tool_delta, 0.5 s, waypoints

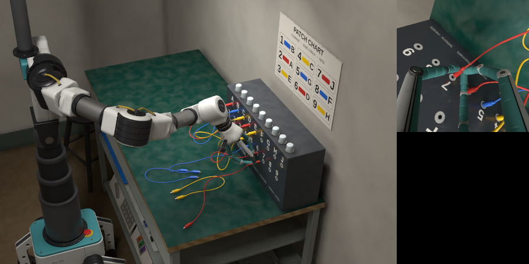R 199 1371 1679, 52 85 4, -46 24 86, 5, tips 0 -13 198, 4 5 196, -5 5 198. Base. Camera 1489, 0 59 81, 100 0 0

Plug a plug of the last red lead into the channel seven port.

R488497505493499506506t500516494i485489492m519486490 B500501500
